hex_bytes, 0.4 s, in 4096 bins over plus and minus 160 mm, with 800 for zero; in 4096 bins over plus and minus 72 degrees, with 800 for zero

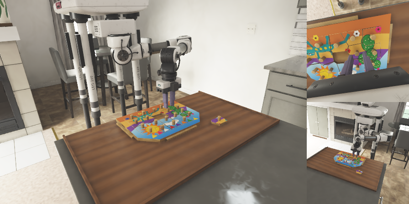R 59 381 829, 0 100 -1, 78 1 63, 29. Base. Camera 1358, -1 40 91, 100 4 0

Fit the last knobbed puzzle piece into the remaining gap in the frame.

418A1B75D7EF8016F6BD8800800800
